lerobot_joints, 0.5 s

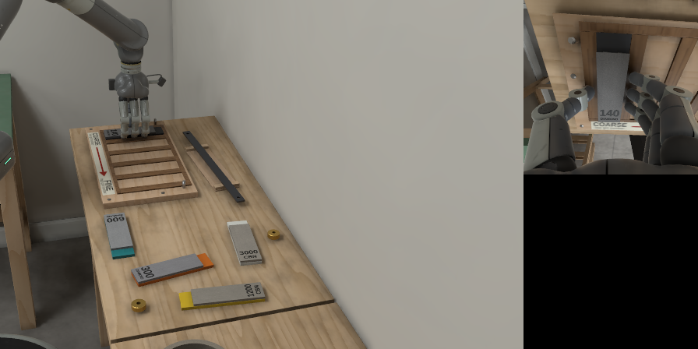R joints -71 44 -14 87 -4 62 103, 349 541 47, -3 -2 -100, 39 -92 1, 56, tips 0 -41 175, 30 39 178, 0 39 178, -30 39 178. Torso joints 750. Base. Camera 871 -1307 911, -6 88 -47, 100 9 4
{"j1.pos": -71.0, "j2.pos": 43.6, "j3.pos": -13.8, "j4.pos": 86.6, "j5.pos": -3.9, "j6.pos": 62.1, "j7.pos": 102.8, "grip.pos": 37, "thumb_x.pos": 0.0, "thumb_y.pos": -40.6, "thumb_z.pos": 175.3, "index_x.pos": 30.3, "index_y.pos": 38.5, "index_z.pos": 178.0, "middle_x.pos": 0.0, "middle_y.pos": 38.9, "middle_z.pos": 178.1, "ring_x.pos": -30.3, "ring_y.pos": 38.8, "ring_z.pos": 178.2, "t1.pos": 750.2, "forward.pos": 0.0, "left.pos": 0.0, "turn_left.pos": 0.0}

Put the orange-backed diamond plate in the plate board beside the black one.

{"j1.pos": -69.7, "j2.pos": 30.5, "j3.pos": -15.0, "j4.pos": 101.5, "j5.pos": -1.2, "j6.pos": 49.7, "j7.pos": 102.1, "grip.pos": 37, "thumb_x.pos": 0.0, "thumb_y.pos": -41.2, "thumb_z.pos": 175.4, "index_x.pos": 30.3, "index_y.pos": 39.0, "index_z.pos": 178.0, "middle_x.pos": 0.0, "middle_y.pos": 38.9, "middle_z.pos": 178.1, "ring_x.pos": -30.3, "ring_y.pos": 39.1, "ring_z.pos": 178.2, "t1.pos": 750.1, "forward.pos": 0.0, "left.pos": 0.0, "turn_left.pos": 0.0}
